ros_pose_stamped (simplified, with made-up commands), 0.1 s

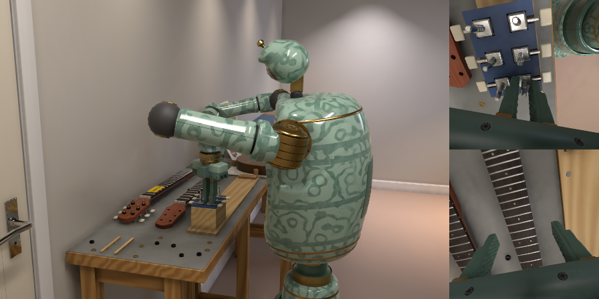R 470 -474 102, -1 0 -100, -100 3 1, 76. L 332 26 114, 0 -1 -100, -92 40 -1, 15. Base. Camera -90 1447 606, 25 -94 -22, -97 -26 1
right_pose: {position: {x: 0.4698, y: -0.4741, z: 0.1017}, orientation: {x: 0.698, y: -0.716, z: -0.002, w: 0.005}}
right_gripper: {position: 0.0760}
left_pose: {position: {x: 0.3316, y: 0.0261, z: 0.1136}, orientation: {x: 0.548, y: -0.836, z: 0.004, w: 0.000}}
left_gripper: {position: 0.0152}
base: {forward: 0.0000, left: 0.0000, turn_left: 0.000}

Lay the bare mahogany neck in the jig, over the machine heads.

right_pose: {position: {x: 0.4698, y: -0.4741, z: 0.1018}, orientation: {x: 0.698, y: -0.716, z: -0.002, w: 0.005}}
left_pose: {position: {x: 0.3312, y: 0.0256, z: 0.1172}, orientation: {x: 0.548, y: -0.836, z: 0.004, w: 0.000}}
left_gripper: {position: 0.0210}
